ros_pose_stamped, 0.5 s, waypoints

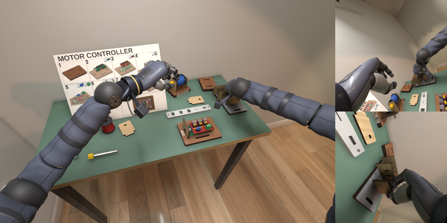R 626 -481 58, 8 -64 -77, 100 7 4, 1, tips 15 38 124, 25 54 126, 6 54 125, -10 40 63, -21 40 56. L 563 -146 242, 35 -68 -65, -29 57 -76, 5, tips 15 -32 124, 15 -62 126, 6 -44 74, -10 -40 66, -21 -39 60. Base. Head -14 46. Camera 129 -19 558, 68 -16 -71, -23 -97 0
right_pose: {position: {x: 0.6261, y: -0.4812, z: 0.0576}, orientation: {x: 0.646, y: 0.682, z: -0.218, w: 0.263}}
right_gripper: {position: 0.0010}
right_thumb: {thumb_x: 0.0151, thumb_y: 0.0377, thumb_z: 0.1241}
right_index: {index_x: 0.0248, index_y: 0.0536, index_z: 0.1260}
right_middle: {middle_x: 0.0057, middle_y: 0.0537, middle_z: 0.1247}
right_ring: {ring_x: -0.0098, ring_y: 0.0398, ring_z: 0.0627}
right_little: {little_x: -0.0210, little_y: 0.0395, little_z: 0.0564}
left_pose: {position: {x: 0.5632, y: -0.1461, z: 0.2417}, orientation: {x: -0.212, y: 0.882, z: -0.409, w: 0.098}}
left_gripper: {position: 0.0051}
left_thumb: {thumb_x: 0.0147, thumb_y: -0.0325, thumb_z: 0.1245}
left_index: {index_x: 0.0154, index_y: -0.0615, index_z: 0.1257}
left_middle: {middle_x: 0.0064, middle_y: -0.0437, middle_z: 0.0740}
left_ring: {ring_x: -0.0098, ring_y: -0.0403, ring_z: 0.0663}
left_little: {little_x: -0.0212, little_y: -0.0394, little_z: 0.0600}
base: {forward: 0.0000, left: 0.0000, turn_left: 0.000}
head: {pan: -0.236, tilt: 0.796}

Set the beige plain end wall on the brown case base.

right_pose: {position: {x: 0.6206, y: -0.4729, z: 0.0847}, orientation: {x: 0.622, y: 0.704, z: -0.209, w: 0.270}}
right_gripper: {position: 0.0000}
right_thumb: {thumb_x: 0.0169, thumb_y: 0.0550, thumb_z: 0.1177}
right_index: {index_x: 0.0213, index_y: 0.0426, index_z: 0.1219}
right_middle: {middle_x: 0.0053, middle_y: 0.0472, middle_z: 0.1213}
right_ring: {ring_x: -0.0097, ring_y: 0.0408, ring_z: 0.0568}
right_little: {little_x: -0.0208, little_y: 0.0403, little_z: 0.0520}
left_pose: {position: {x: 0.5631, y: -0.1461, z: 0.2418}, orientation: {x: -0.212, y: 0.882, z: -0.409, w: 0.098}}
left_gripper: {position: 0.0055}
left_thumb: {thumb_x: 0.0146, thumb_y: -0.0324, thumb_z: 0.1245}
left_index: {index_x: 0.0153, index_y: -0.0613, index_z: 0.1256}
left_middle: {middle_x: 0.0063, middle_y: -0.0429, middle_z: 0.0739}
left_ring: {ring_x: -0.0098, ring_y: -0.0404, ring_z: 0.0665}
left_little: {little_x: -0.0210, little_y: -0.0395, little_z: 0.0601}
